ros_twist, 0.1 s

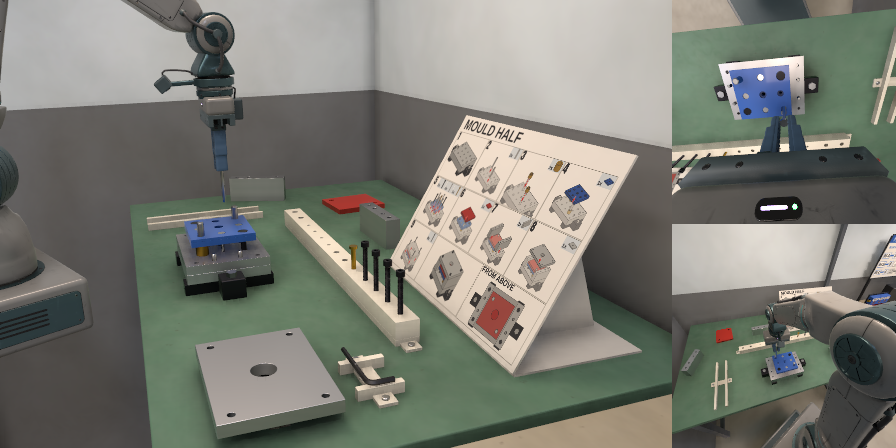R 434 -126 1042, 1 0 -100, 42 91 1, 11. Base. Camera -189 -1102 1263, 65 70 -29, 73 -68 -3

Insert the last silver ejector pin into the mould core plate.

twist: {linear: {x: -0.034, y: 0.006, z: -0.057}, angular: {x: 0.00, y: 0.00, z: 0.00}}
gripper: {position: 0.000}
cmd_vel: {linear: {x: 0.000, y: 0.000}, angular: {z: 0.00}}
